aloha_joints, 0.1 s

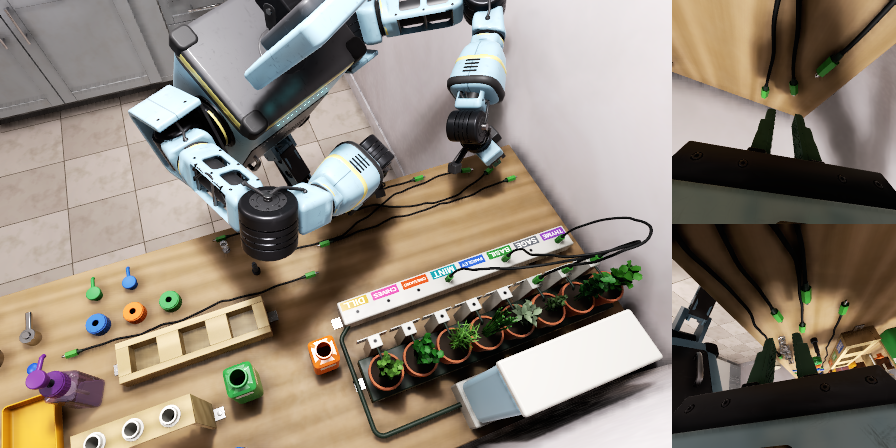R joints 137 11 -110 115 121 -99 35, 319 -112 939, -26 -53 -80, 87 -48 3, 23. L joints 145 41 -125 113 73 -91 -40, 531 319 941, 29 54 -79, -93 36 -10, 23. Torso joints 385. Base. Camera 684 -471 1833, -31 36 -88, 73 68 2
[2.524, 0.709, -2.179, 1.965, 1.266, -1.588, -0.694, 0.21, 2.399, 0.200, -1.912, 2.002, 2.114, -1.734, 0.616, 0.21, 0.385, 0.000, 0.000, 0.000]

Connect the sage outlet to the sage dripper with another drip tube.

[2.462, 0.655, -2.242, 1.968, 1.183, -1.584, -0.728, 0.21, 2.317, 0.140, -1.982, 1.942, 2.085, -1.743, 0.569, 0.21, 0.386, 0.000, 0.000, 0.000]
